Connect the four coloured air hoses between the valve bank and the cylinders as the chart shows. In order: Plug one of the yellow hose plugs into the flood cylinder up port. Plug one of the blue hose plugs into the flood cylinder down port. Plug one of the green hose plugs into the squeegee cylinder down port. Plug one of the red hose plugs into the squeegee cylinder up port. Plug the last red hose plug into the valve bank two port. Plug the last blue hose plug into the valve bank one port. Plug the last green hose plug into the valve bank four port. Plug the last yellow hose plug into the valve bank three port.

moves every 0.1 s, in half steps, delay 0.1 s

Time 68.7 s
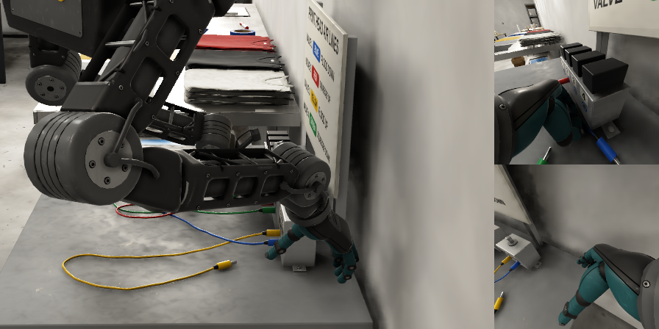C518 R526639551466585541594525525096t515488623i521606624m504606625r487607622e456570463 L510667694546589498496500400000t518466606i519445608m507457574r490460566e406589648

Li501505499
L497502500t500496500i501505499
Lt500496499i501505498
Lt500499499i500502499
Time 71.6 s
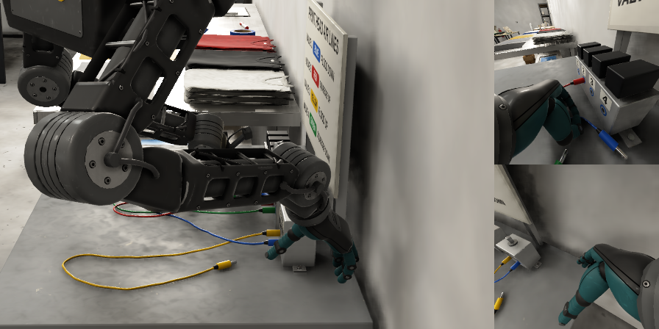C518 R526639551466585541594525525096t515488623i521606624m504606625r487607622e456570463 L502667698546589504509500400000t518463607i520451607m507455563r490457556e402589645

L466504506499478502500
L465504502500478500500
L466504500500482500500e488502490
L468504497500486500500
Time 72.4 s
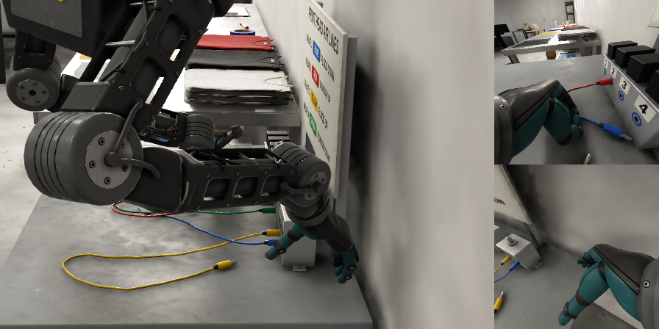C518 R526639551466585541594525525096t515488623i521606624m504606625r487607622e456570463 L492667699544589513528500404000t518463607i520451607m507455563r490457556e398590642

hold
hold
L495504496499502502500
L491504495499504502500
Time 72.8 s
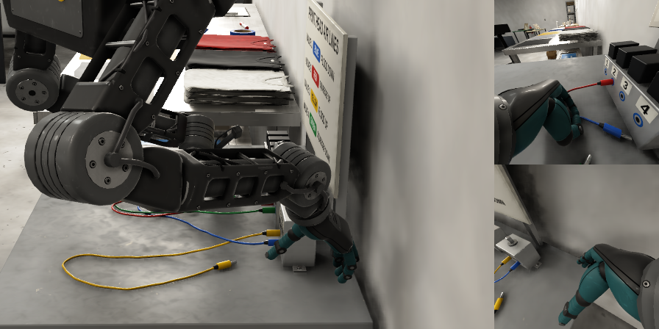C518 R526639551466585541594525525096t515488623i521606624m504606625r487607622e456570463 L492667699544589513528500404000t518463607i520451607m507455563r490457556e398590641

L488504495500504500500
L489504494500504500500
hold
L495504496
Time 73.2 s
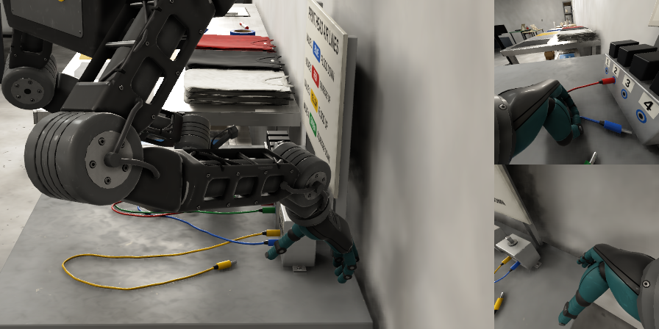C518 R526639551466585541594525525096t515488623i521606624m504606625r487607622e456570463 L490667698544589512526500403000t518463607i520451607m507455563r490457556e396589642

hold
hold
L497502497
L498500499t501493496i501504496m500500502r500501502
L500496497t500501499i499493500m500500504r500501505
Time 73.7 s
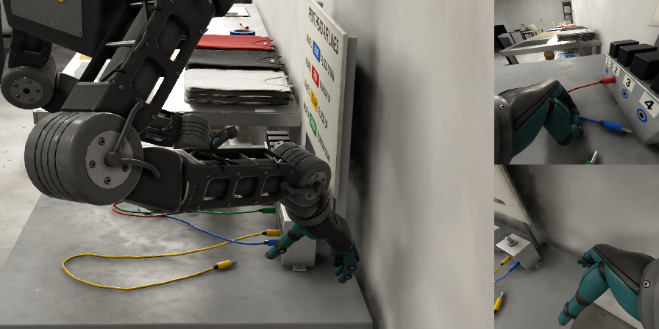C518 R526639551466585541594525525096t515488623i521606624m504606625r487607622e456570463 L490667698543589512526500403000t518463607i520451607m507455563r490457556e395589642

L501492498500502497500t500507500i498486501m500502508r500500507
L504486501500514497500t500510501i498485501m499501508r500500507
L506480502499526494500t500507501r500501505
L509480502501532493500i500497500m500500502r500502503
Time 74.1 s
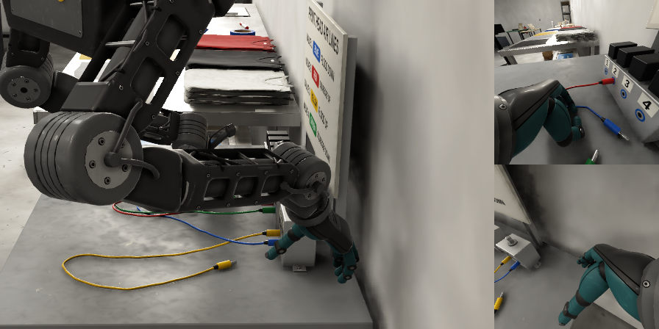C518 R526639551466585541594525525096t515488623i521606624m504606625r487607622e456570463 L490665698545589509519500402008t518470607i518436608m506457572r490458564e392587644

L510486498499532492500m500500502
L514490496498532493500e481472539
L513492497499532494500e485472540
L514494499501532493500e491474536
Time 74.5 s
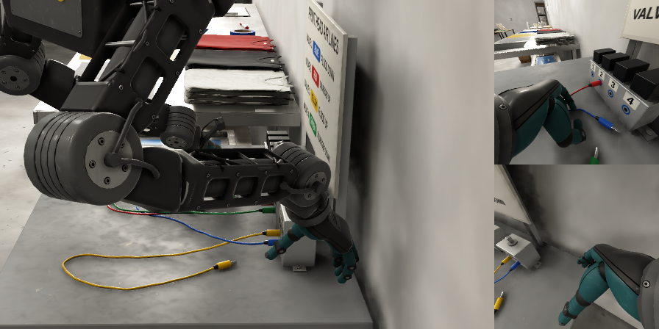C518 R526639551466585541594525525096t515488623i521606624m504606625r487607622e456570463 L493662697550586497496499400010t518471607i518435608m506457574r490460566e388581652

L517496496499532492500e498476534
L518496494498532493500e502476535
L517498496499532494500
L515496497499532494500
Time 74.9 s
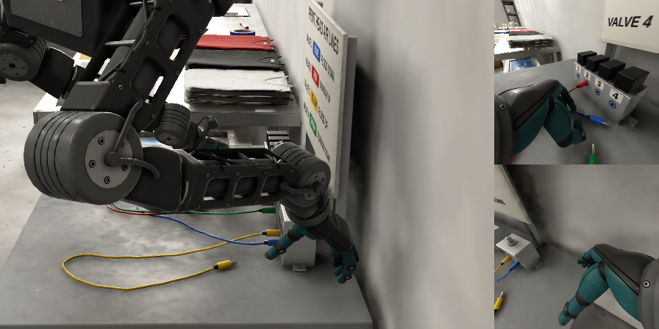C518 R526639551466585541594525525096t515488623i521606624m504606625r487607622e456570463 L496661696552584485473499404010t518471607i518435608m506457574r490460566e388577659

L513496497499528494500
L508496499498518496500
hold
hold
